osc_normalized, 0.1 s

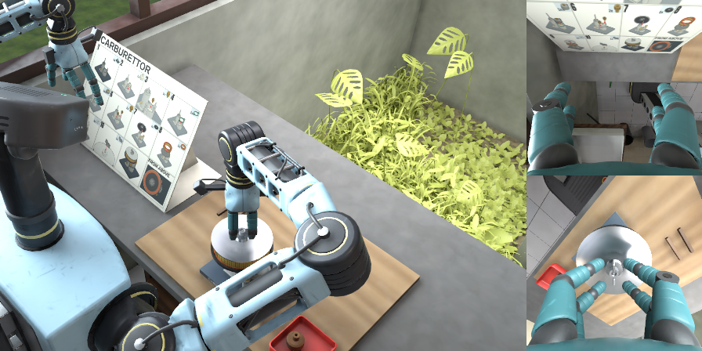R 417 -56 170, 1 -1 -100, 68 73 0, 24, tips 19 -21 131, 19 20 131, -19 20 131, -19 -20 131. L 371 432 274, 0 0 -100, 0 -100 0, 112, tips 19 66 131, 19 -66 131, -19 -66 131, -19 66 131. Base. Camera -143 -593 1054, 55 48 -69, 69 -73 4

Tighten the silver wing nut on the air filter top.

[-0.002, 0.023, 0.026, -0.037, -0.070, 0.259, 0.48, 0.000, 0.000, 0.000, 0.000, 0.000, 0.000, 0.000, 0.000, 0.000, 0.000, 0.000, 0.000, 0.000, 0.000, 0.000, 0.000, 0.000, 0.000, -1.00, 0.000, 0.000, 0.000, 0.000, 0.000, 0.000, 0.000, 0.000, 0.000, 0.000, 0.000, 0.000, 0.000, 0.000, 0.000]
